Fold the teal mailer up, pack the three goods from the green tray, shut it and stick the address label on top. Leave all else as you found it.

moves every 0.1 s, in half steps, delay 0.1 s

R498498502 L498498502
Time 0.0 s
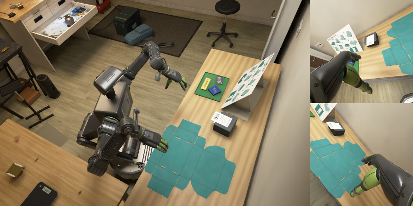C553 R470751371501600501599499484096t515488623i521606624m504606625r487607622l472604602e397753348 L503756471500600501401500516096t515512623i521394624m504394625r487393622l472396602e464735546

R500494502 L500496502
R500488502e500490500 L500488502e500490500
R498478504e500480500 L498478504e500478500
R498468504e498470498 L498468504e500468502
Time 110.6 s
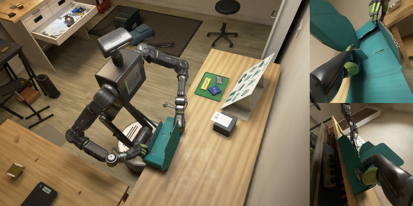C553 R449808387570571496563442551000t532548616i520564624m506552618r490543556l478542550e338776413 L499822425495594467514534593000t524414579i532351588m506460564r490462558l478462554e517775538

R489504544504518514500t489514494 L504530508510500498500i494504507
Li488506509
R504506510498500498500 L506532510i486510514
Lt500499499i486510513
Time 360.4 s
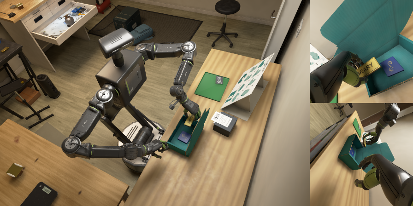C553 R476787375550585483559481578042t515519625i524575626m506576625r490540567l479540560e367734366 L522789432500600500414500551037t516480624i521428626m504428625r487428622l472432610e527721518

L451518423500500500500
L459542435e469532424
L477570462e477540448
L490588488498500500500
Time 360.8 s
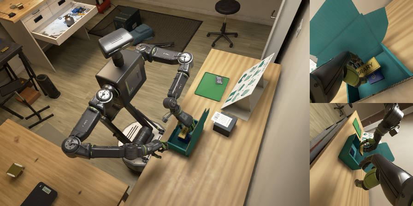C553 R476787375550585483559481578042t515519625i524575626m506576625r490540567l479540560e367734366 L512796415500600500414500551037t516480624i521428626m504428625r487428622l472432610e520726499

L498574502
L500550504
L500524504
hold
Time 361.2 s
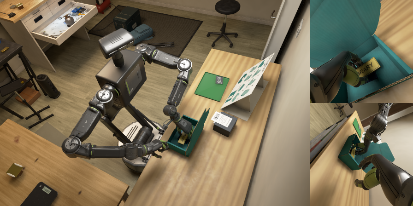C553 R476787375550585483559481578042t515519625i524575626m506576625r490540567l479540560e367734366 L512811414500600500414500551037t516480624i521428626m504428625r487428622l472432610e518736495

hold
hold
Lt499482496r501502500
hold
L502496504
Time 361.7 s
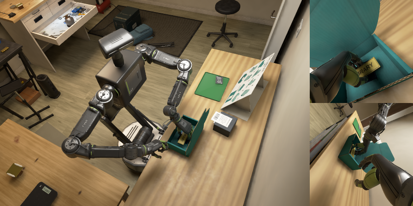C553 R476787375550585483559481578042t515519625i524575626m506576625r490540567l479540560e367734366 L512811414500600500414500551037t516480624i521428626m504428625r487428622l472432610e518736495

L502496504
hold
hold
L500500504
L500504504
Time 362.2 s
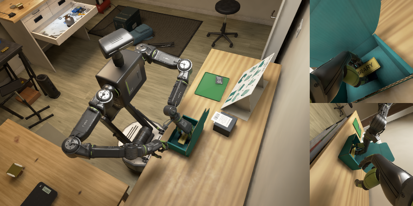C553 R476787375550585483559481578042t515519625i524575626m506576625r490540567l479540560e367734366 L512811415500600500414500551037t515480624i521428626m504428625r488428622l472432610e519736495

L498508504
L498508502
L500496502
hold
